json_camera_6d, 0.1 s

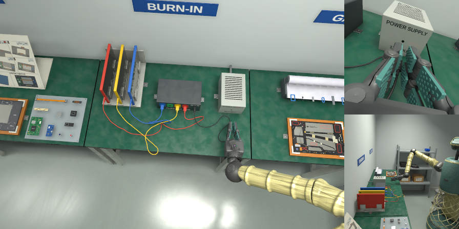R 287 63 1287, 7 -79 61, 100 7 -3, 10. Base. Camera 1306, 0 -34 -94
{"arm": {"position": [0.287, 0.063, 1.287], "rotation": [0.023, -0.607, -0.795, 0.997, 0.072, -0.026], "gripper": 0.010}, "base": [0.000, 0.000, 0.000]}

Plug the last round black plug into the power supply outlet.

{"arm": {"position": [0.288, 0.057, 1.290], "rotation": [0.023, -0.607, -0.794, 0.997, 0.073, -0.027], "gripper": 0.000}, "base": [0.000, 0.000, 0.000]}
